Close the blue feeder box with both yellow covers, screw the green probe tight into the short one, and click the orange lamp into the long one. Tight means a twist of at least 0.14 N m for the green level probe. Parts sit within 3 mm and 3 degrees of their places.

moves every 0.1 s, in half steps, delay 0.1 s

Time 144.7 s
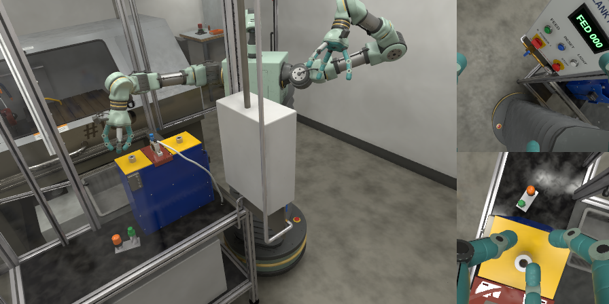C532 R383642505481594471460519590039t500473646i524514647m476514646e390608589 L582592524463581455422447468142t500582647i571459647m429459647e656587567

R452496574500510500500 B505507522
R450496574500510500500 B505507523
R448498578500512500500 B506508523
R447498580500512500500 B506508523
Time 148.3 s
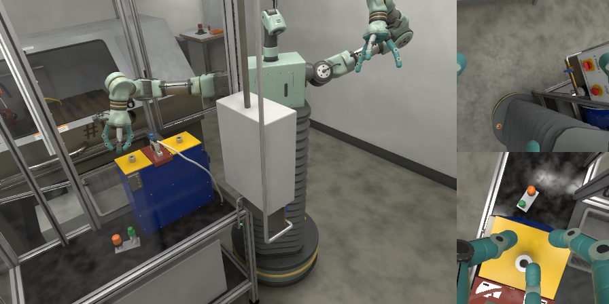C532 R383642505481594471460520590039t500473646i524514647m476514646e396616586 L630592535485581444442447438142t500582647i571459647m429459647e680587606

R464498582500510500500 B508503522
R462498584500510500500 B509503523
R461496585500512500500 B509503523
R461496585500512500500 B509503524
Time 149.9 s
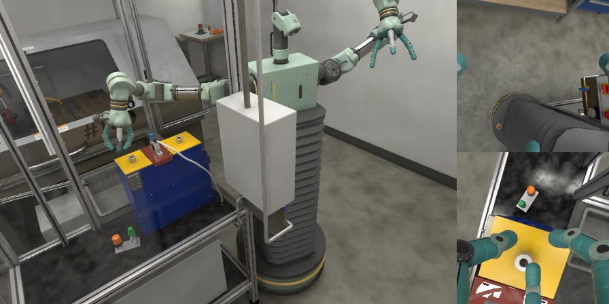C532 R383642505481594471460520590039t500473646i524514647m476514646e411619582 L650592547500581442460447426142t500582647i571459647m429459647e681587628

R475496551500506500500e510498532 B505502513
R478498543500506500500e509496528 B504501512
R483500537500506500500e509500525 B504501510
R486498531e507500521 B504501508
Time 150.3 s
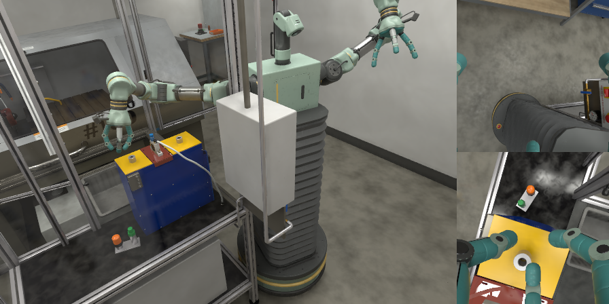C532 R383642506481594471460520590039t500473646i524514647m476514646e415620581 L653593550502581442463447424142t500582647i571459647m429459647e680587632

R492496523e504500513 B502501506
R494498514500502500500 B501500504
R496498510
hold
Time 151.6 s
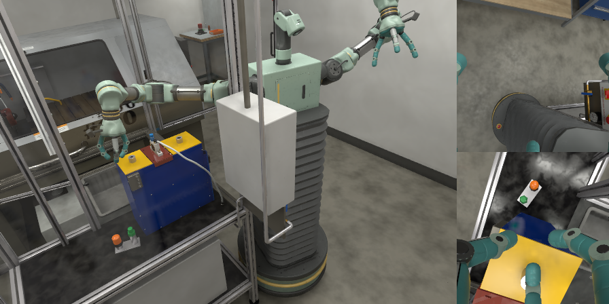C532 R381649492489598486452508587039t500473646i524514647m476514646e412612558 L654592551503581442464446424142t500582647i571459647m429459647e680587633

R490560425532472493500
R491562441530470496500
R493566459528468497500
R493570473525466500500
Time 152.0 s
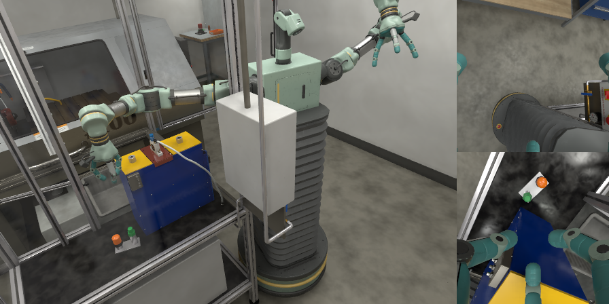C532 R379659480495600503439495579039t500473646i524514647m476514646e412610540 L654592550503581442464447424142t500582647i571459647m429459647e680587633

R494578489524466501500
R496586499523466503500
R499592504518472501500
R500596506516476501500
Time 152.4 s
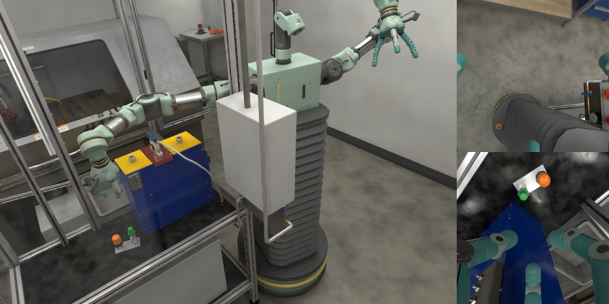C532 R378676476492598520422482560039t500473646i524514647m476514646e416614526 L654592550503581442464447424142t500582647i571459647m429459647e680587633

R504596507510482501500
R506596508507486501500
R510596510506492500500
R510594510503494500500
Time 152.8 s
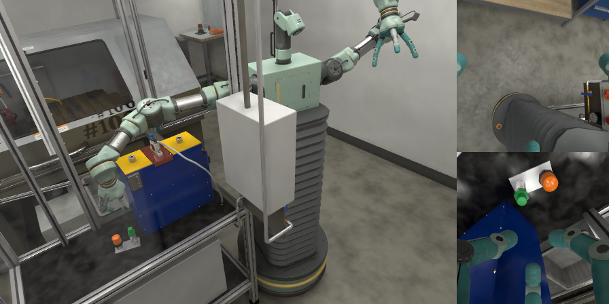C532 R378695478489596526416477549039t500473646i524514647m476514646e418617520 L654592550503581442464447424142t500582647i571459647m429459647e680587633

R510582507
R507566507500498500500
R506538506
hold
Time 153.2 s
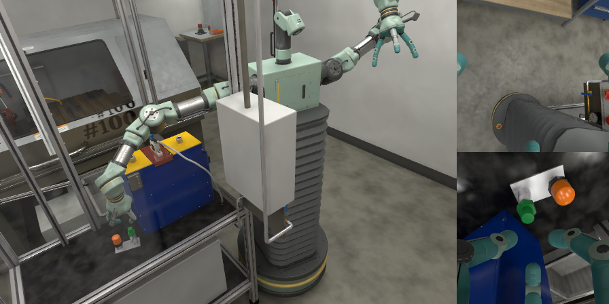C532 R379710479489596527415477547039t500473646i524514647m476514646e420621515 L654592550503581442464447424142t500582647i571459647m429459647e680587633

hold
R500496503
hold
hold
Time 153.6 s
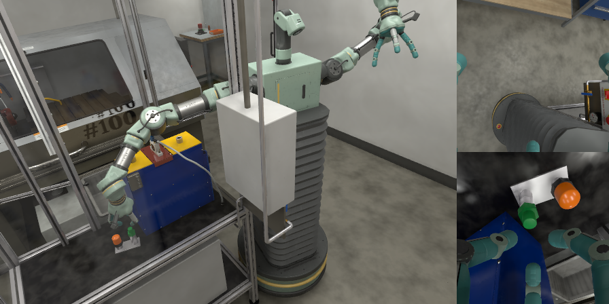C532 R379711479489596527415477547039t500473646i524514647m476514646e420621515 L654592550503581442464447424142t500582647i571459647m429459647e680587633

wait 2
R504496501
hold
R504496501
R503496503
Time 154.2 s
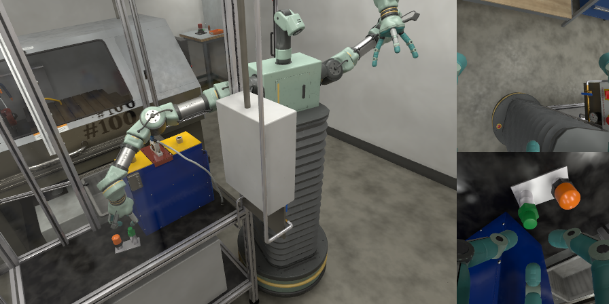C532 R380711479489596527415477547039t500473646i524514647m476514646e420621515 L654592550503581442464447423142t500582647i571459647m429459647e680587633

hold
hold
hold
R500510503
R499522504
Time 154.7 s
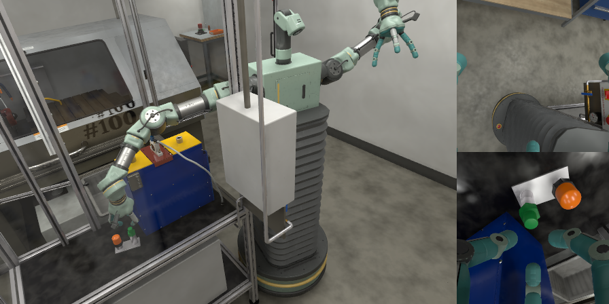C532 R380711479489596527415477547039t500473646i524514647m476514646e420621515 L654592550503581442464447423142t500582647i571459647m429459647e680587633

R499534504501498501500
R499536501
R500538503
R500538503
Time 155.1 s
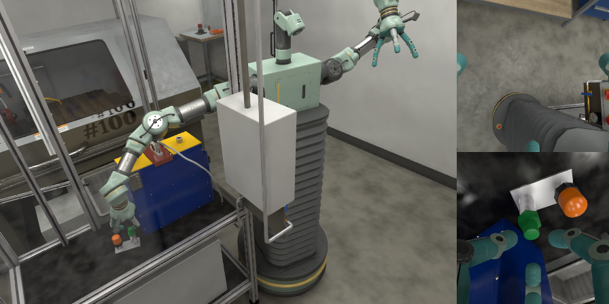C532 R380717479488595528415476546039t500473646i524514647m476514646e421624512 L654592550503581442464447424142t500582647i571459647m429459647e680587633

R500534503499500501500
R499528504
R500516503
hold
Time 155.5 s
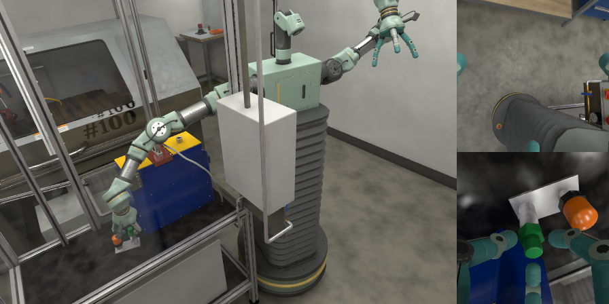C532 R379724479488595527415476547039t500473646i524514647m476514646e424629508 L654592550503581442464447424142t500582647i571459647m429459647e680587633

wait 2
Rt500508500i493496500m507496500
Rt500511500i490494500m510494500
Rt500511500i489494500m510494500
Rt500501499i497498498m502498498
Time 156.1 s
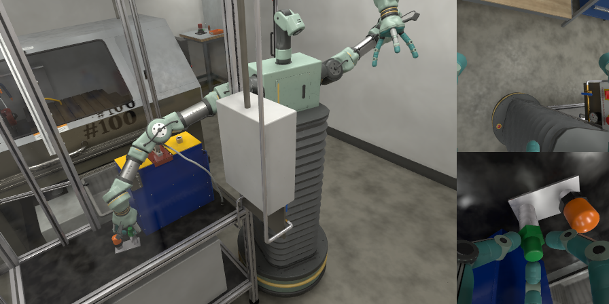C532 R379724479488595527415476547028t500479647i519511647m481512647e424629508 L654592550503581442464447424142t500582647i571459647m429459647e680587633

Rt500506497i492495495m508495496
Rt500506497i491495495m508495496
Rt500508497i490495496m509495496
Rt500509497i490494496m509495496
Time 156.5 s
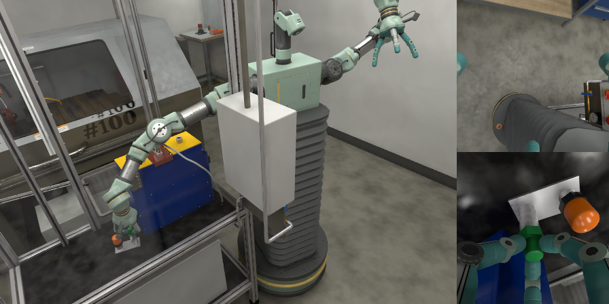C532 R379724479488595527415476547017t500483645i514508645m486508645e424629508 L654592550503581442464447423142t500582647i571459647m429459647e680587633

R500486503i489493495m510494495
R500464503t500510496i488493494m512493494
R500444503t500511495i487492493m513493493
R500432503t500512494i487492492m514493493
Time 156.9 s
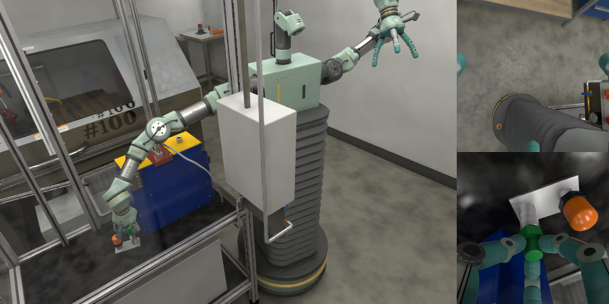C532 R380722479488595527415476547016t500483646i513508646m486507645e423628509 L654592550503581442464447423142t500582647i571459647m429459647e680587633

R500426503t500513494i486492492m514493492
R497420500t500514493i485491491m515493491
R493412499t500515493i484491490m516492491
R491406497500498500500t500515492i483490489m517492490e486482534
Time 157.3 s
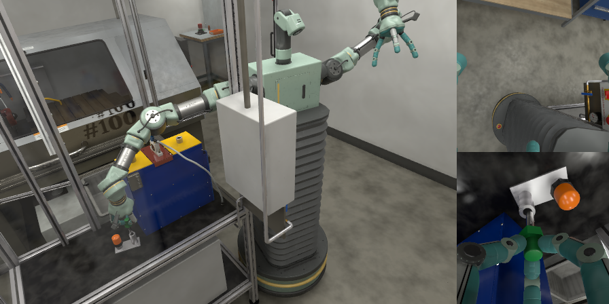C532 R379710479488595527415476547015t500484646i513507646m487507645e419620516 L654592550503581442464447424142t500582647i571459647m429459647e680587633

R491400497499498499500i481489488m517491490e487484535
R492398500497496497500t500515492i480489487m518491489e486486534
R494396503496494496500t500516491i479488486m519490488e489484534
R496396507494492494500t500517491i478488486m520490488
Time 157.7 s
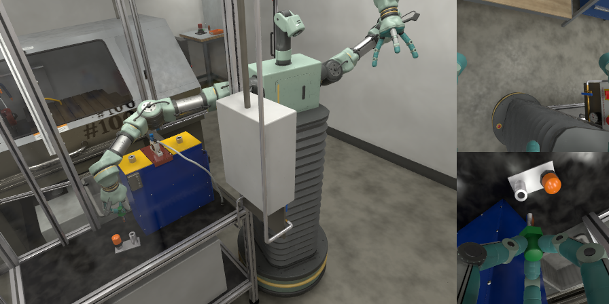C532 R377692478488596526414477546014t500485645i513507646m487507645e417617523 L654592550503581442464447423142t500582647i571459647m429459647e680587633

R499392510490490493500i477487485m521489487
R502384516487486490500t500518490i476486484m522489486
R506378523483482489500t500519489i476486482m523488485
R510376530482478487500i475485482
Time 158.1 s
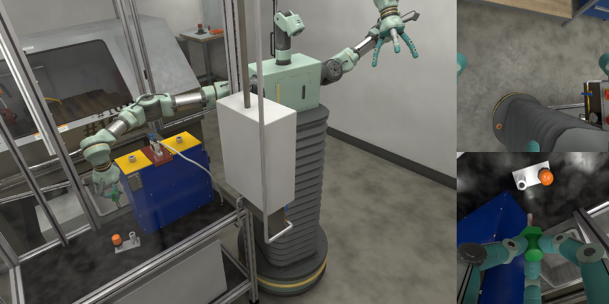C532 R377670479492598518410485540014t500485645i513507646m487507645e414611533 L654592550503581442464447423142t500582647i571459647m429459647e680587633

R513376538483474492500t500520488i474485480m524488483
R514378545487472496500t500521488i473485480m525487483
R516386558496470504500t500521487i472484479m526487482
R517398568506472514500t500522487i471484478m527486481
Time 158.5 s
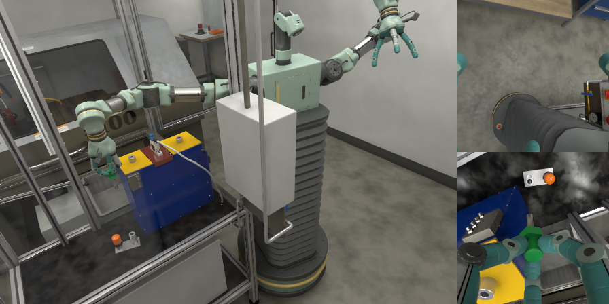C532 R379648486494600507404492526013t500486645i513507645m487507645e413600545 L654592550503581442464447423142t500582647i571459647m429459647e680587633

R526412579513472518500t500523486i471483477m528486480
R542422586516472515500i470483476m528485479
R551440585513474510500t500524485i469482475m529485478
R554464573509478503500t500524484i468482473m530484477
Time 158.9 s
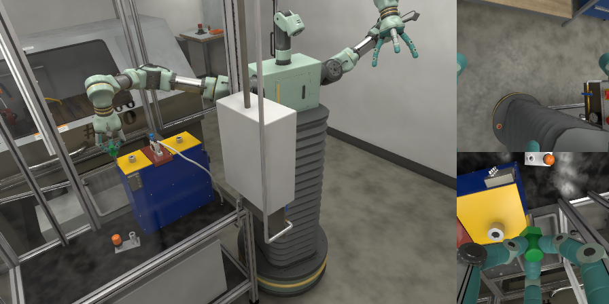C532 R384632500482598512402481506013t500486645i513507645m488507644e417587560 L654592550503581442464447423142t500582647i571459647m429459647e680587633

R544492552504484499500
R528516531501490496500t500526483i467481471m531484475
R513524515i466480470m532483474
Rt500521487i471483477m527486481
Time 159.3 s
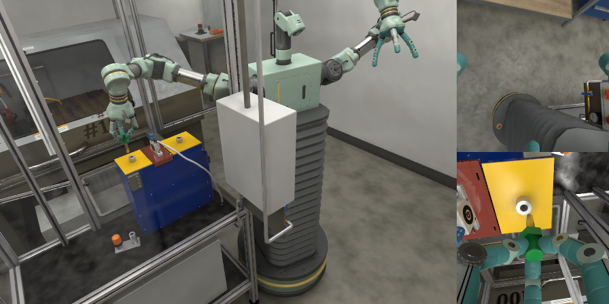C532 R391631509480597512402481496013t500486645i513508645m488507644e418587569 L654592551503581442464447424142t500582647i571459647m429459647e680587633

R500504503501500499500t500518490i474485481m523488485
R501498501
hold
hold
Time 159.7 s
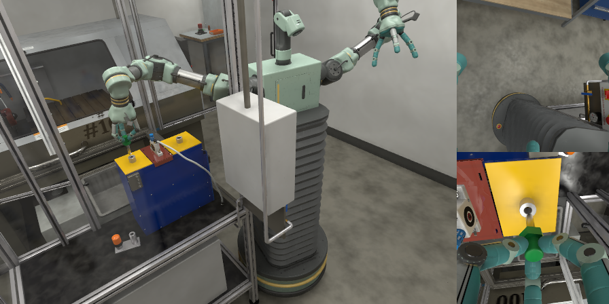C532 R391633509481597513402482496013t500486645i513508645m488507645e418587569 L654592550503581442464447424142t500582647i571459647m429459647e680587633

R500502503496500496500
R500506503491500492500
R500508503490500493500
R500508503
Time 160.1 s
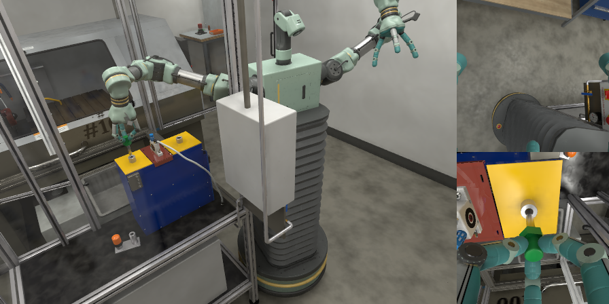C532 R391634509484598510401485496013t500486645i513507645m487507645e417590571 L654592550503581442464447424142t500582647i571459647m429459647e680587633

R500510503
R501510501
R501512501
R501514501
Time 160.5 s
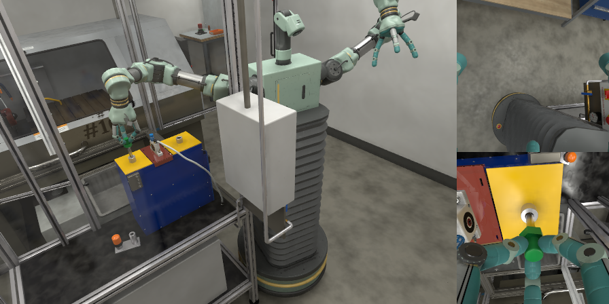C532 R391636510485599508401485497013t500486645i513507645m487507645e417591571 L654592550503581442464447424142t500582647i571459647m429459647e680587633

Rm524489485
hold
hold
hold
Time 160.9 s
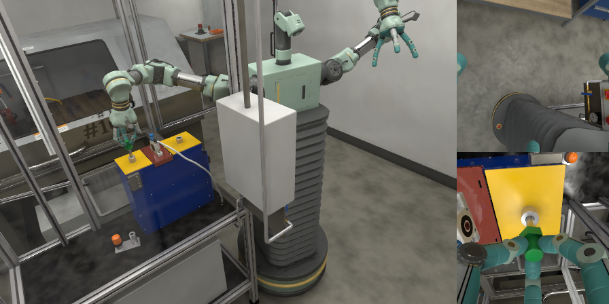C532 R391638510485599508401485497013t500486645i513507645m488507645e417592572 L654592550503581442464447424142t500582647i571459647m429459647e680587633

R500514500
R499530501500500497500e493528501
R499542501
R499540501
R500532500
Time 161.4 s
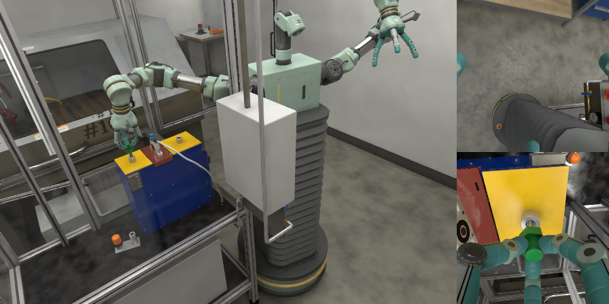C532 R391644510486599508401486497013t500486645i513507645m488507645e415597572 L654592550503581442464447424142t500582647i571459647m429459647e680587633

R501522501500506500500
R501512501500542500500
R500504500500584500500e493514479
R499504501500614500500t501521487i470484477m526487482
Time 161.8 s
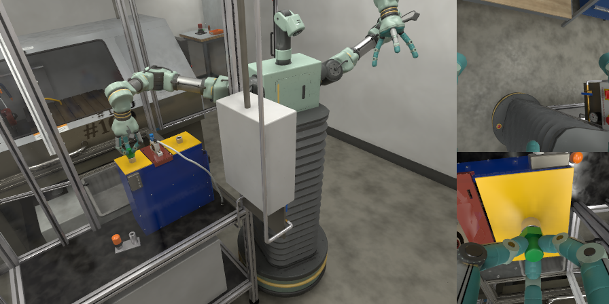C532 R391647509487599509401486504013t500486645i514507645m488508645e415599571 L654592550503581442464447424142t500582647i571459647m429459647e680587633

R497504500500622500500t501524485i467482472m529485478
R497504500500624500500t501526483i464481469m531483475e497496477
R497504503500624500500t501526483
R497502503500626500500t501526483e497502486
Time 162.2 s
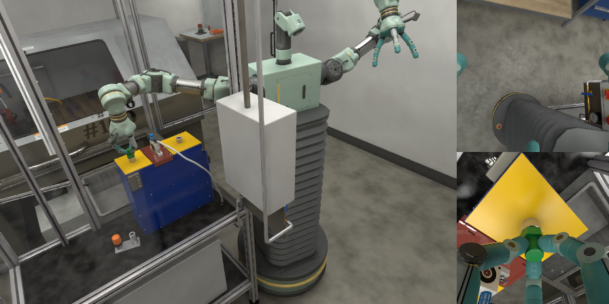C532 R391648509496599515429486569013t500486645i514507645m489508644e414600566 L654592550503581442464447424142t500582647i571459647m429459647e680587633

R497502503500626500500t501526483i465482470
R496502504501626499500e497514497
R497502506500624500500
R497502506500624500500t501526483i464482469e499518513
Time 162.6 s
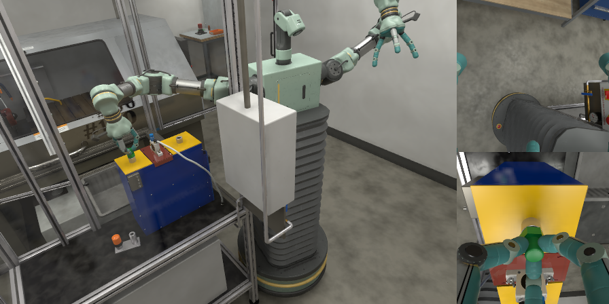C532 R391648509510599513509486599013t500486645i514507645m489508644e413602565 L654592550503581442464447424142t500582647i571459647m429459647e680587633

R499502507500624500500
R499502507501626499500
R499502507501626499500e500536525
R500502506500626500500
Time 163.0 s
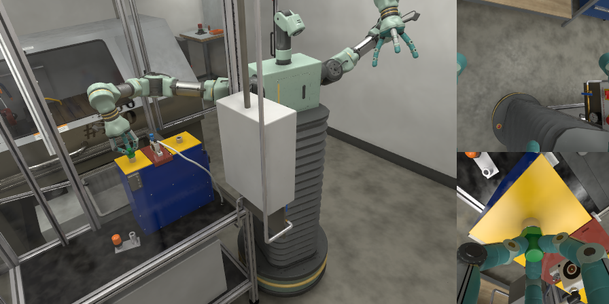C532 R391648509515599504569486571013t500486645i513507645m488508644e413606567 L654592550503581442464447424142t500582647i571459647m429459647e680587633

R501502507501624501500
R501502507500622500500
R501502507500620500500e504542527
R501502504500620500500
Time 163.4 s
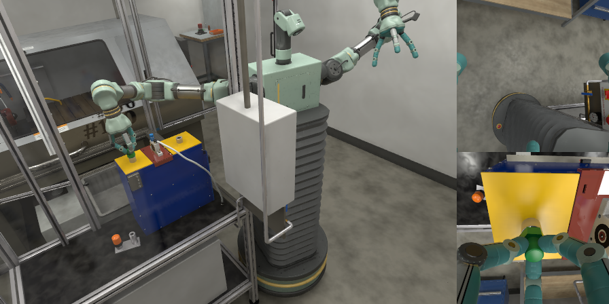C532 R391648509513599492599487502013t500486645i513507645m488508644e413613572 L654592550503581442464447424142t500582647i571459647m429459647e680587633

R501502504500620500500e506530523
R503502503500620500500e506524520
R503502503500618500500e504514516
R503502503500618500500e504504516
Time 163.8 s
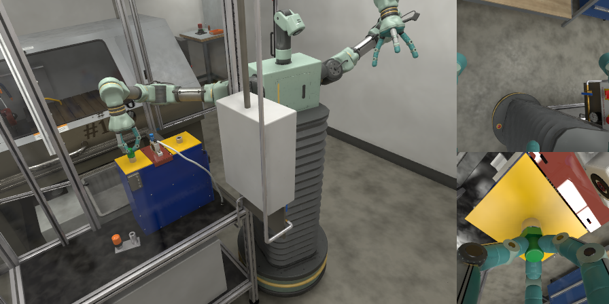C532 R391648510503599485567487427013t500486645i513507645m488508644e414620577 L654592551503581442464447424142t500582647i571459647m429459647e680587633

R501502501499618499500e503496511
R503502500500620500500e503488511
R503502500500622500500e499480504
R501502499500624500500t501526483i464482469
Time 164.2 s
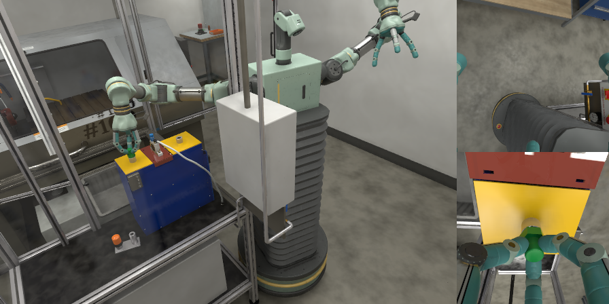C532 R391648510491599487500487401013t500486645i513507645m488508644e415618578 L654592551503581442464446424142t500582647i571459647m429459647e680587633

R501502499500624500500t501526483
R501502499500598500500t501526483
R500502500500556500500t501526483
Rt501526483
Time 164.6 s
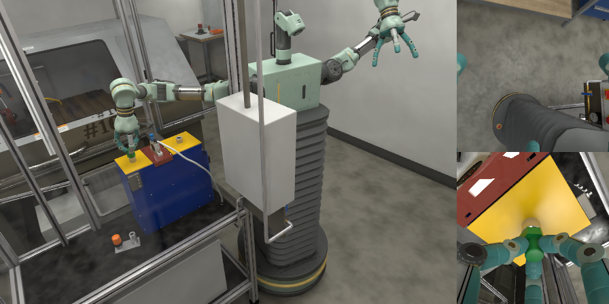C532 R391648510485599495441487420013t500486645i513507645m488508644e414617576 L654592551503581442464446424142t500582647i571459647m429459647e680587633

Rt501526483
Rt501526483i464483468
Rt501524484i465483470m529483477
R499500499501500493500t501512494i481491489m515491491
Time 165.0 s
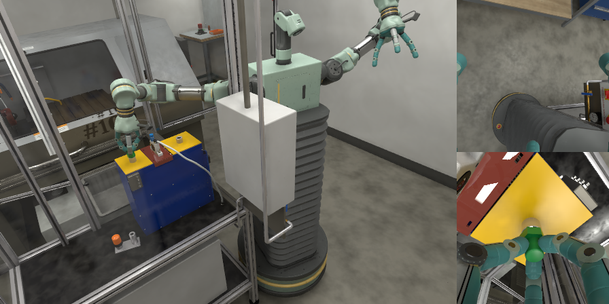C532 R391648510485599496434487426013t500486645i513508645m488508644e414617575 L654592551503581442464446424142t500582647i571459647m429459647e680587633

R496498499503500486500t500499500i500500501m501500500
R496496499507500479500t500499500i501501500m499501500e497466483
R496494499508500477500t500498500i502501500m498502500
R499494499507474482500t500499499i501501499
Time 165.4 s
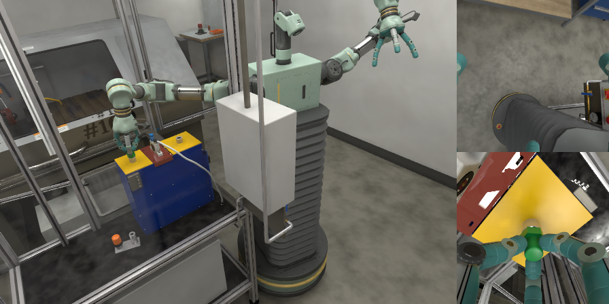C532 R391648510494600499433495426017t500484645i516508646m487508645e414612573 L654592551503581442464446424142t500582647i571459647m429459647e680587633

R500494500504430490500m499501500
R501496501501396496500t500499499
R500496503500380500500
R500498503500376500500
